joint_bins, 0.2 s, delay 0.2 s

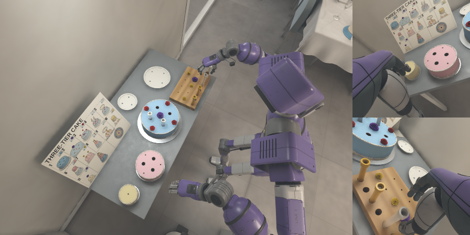R joints -7 50 34 126 63 -68 -6, 361 -379 898, 0 0 -100, 96 26 0, 53, tips 15 13 124, 23 80 126, 7 81 125, -10 40 66. L joints -36 74 58 139 59 -64 40, 371 341 982, 0 0 -100, -100 0 0, 96, tips 15 12 123, 21 -106 124, 4 -106 125, -13 -107 122. Torso joints 442. Base. Camera 464 466 1901, 1 -44 -90, -98 -20 8

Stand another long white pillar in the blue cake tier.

128 127 125 126 126 131 127 49 128 132 128 128 120 128 128 122 128 128 128 128 128 128 128 128 128 128 128 255 128 128 128 128 128 128 128 128 128 128 128 128 128 128 128 128
